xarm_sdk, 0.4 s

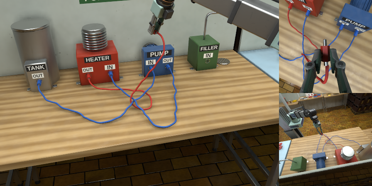R 538 -591 318, 20 -41 -89, -90 -44 0, 18. Base. Camera 804 460 684, -16 -83 -53, -98 20 -2
arm.set_servo_cartesian([538.1, -591.3, 318.4, -179.9, -27.0, -64.2])
arm.set_gripper_position(160)
base.move(0.0, 0.0, 0.0)

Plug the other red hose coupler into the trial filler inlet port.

arm.set_servo_cartesian([414.3, -592.6, 318.9, -180.1, -27.1, -71.0])
arm.set_gripper_position(2)
